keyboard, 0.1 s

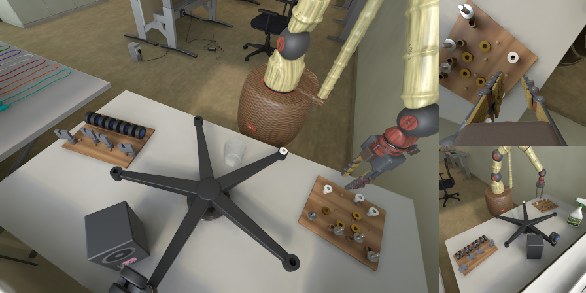R 479 568 337, -1 100 1, -9 -1 100, 37. Base. Camera 679, 4 78 63, 100 -6 0

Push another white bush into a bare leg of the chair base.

> d16 f9 s8 q1
